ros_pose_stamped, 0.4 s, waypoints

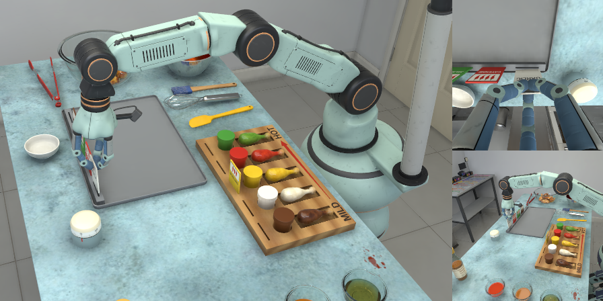R 659 19 96, 8 1 -100, 50 86 5, 0, tips 0 -6 146, 6 4 146, -9 6 147. Base. Camera 822 978 871, -36 -71 -61, -91 41 7
pose: {position: {x: 0.6585, y: 0.0187, z: 0.0956}, orientation: {x: 0.260, y: 0.965, z: 0.016, w: 0.039}}
gripper: {position: 0.0000}
thumb: {thumb_x: 0.0000, thumb_y: -0.0056, thumb_z: 0.1462}
index: {index_x: 0.0060, index_y: 0.0037, index_z: 0.1457}
middle: {middle_x: -0.0089, middle_y: 0.0063, middle_z: 0.1468}
base: {forward: 0.0000, left: 0.0000, turn_left: 0.000}

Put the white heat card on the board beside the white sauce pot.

pose: {position: {x: 0.6018, y: 0.0525, z: 0.1484}, orientation: {x: 0.264, y: 0.964, z: 0.014, w: 0.033}}
gripper: {position: 0.0026}
thumb: {thumb_x: 0.0000, thumb_y: 0.0074, thumb_z: 0.1392}
index: {index_x: -0.0091, index_y: -0.0053, index_z: 0.1357}
middle: {middle_x: 0.0089, middle_y: -0.0045, middle_z: 0.1353}
base: {forward: -0.0001, left: 0.0000, turn_left: 0.000}
